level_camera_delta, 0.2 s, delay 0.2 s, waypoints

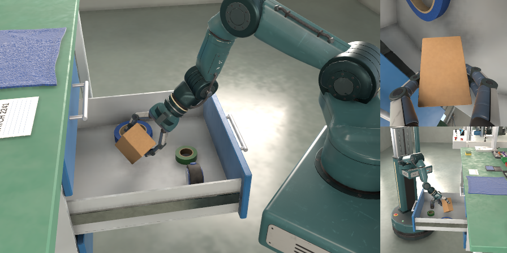R -130 653 831, -70 71 -11, 68 61 -41, 65, tips 0 -40 122, 10 39 123, -10 39 123. Camera 751, 0 59 81, 100 0 0

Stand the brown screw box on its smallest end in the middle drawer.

R500498499437564491485t500536491i500469494m500469494
